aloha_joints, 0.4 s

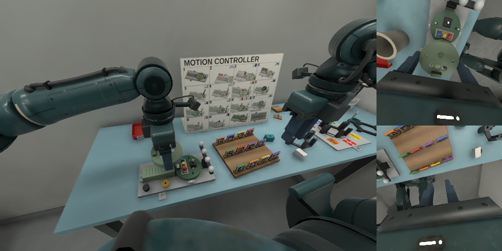R joints 118 95 -85 133 -68 115 -131, 250 -369 174, -1 0 -100, -10 -99 1, 28. L joints 95 8 -80 102 97 -99 -1, 351 -45 119, 0 0 -100, -100 10 0, 89. Torso joints 255. Base. Head -19 40. Camera 110 -27 412, 72 -25 -64, -32 -95 0
[1.651, 0.140, -1.404, 1.786, 1.687, -1.723, -0.009, 0.81, 2.053, 1.653, -1.479, 2.327, -1.179, 2.013, -2.281, 0.26, 0.255, 0.000, 0.000, 0.000, -0.329, 0.700]

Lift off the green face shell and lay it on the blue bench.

[1.613, 0.444, -1.371, 1.959, 1.693, -1.759, -0.141, 0.78, 2.054, 1.652, -1.479, 2.327, -1.179, 2.014, -2.280, 0.26, 0.255, 0.000, 0.000, 0.000, -0.328, 0.700]
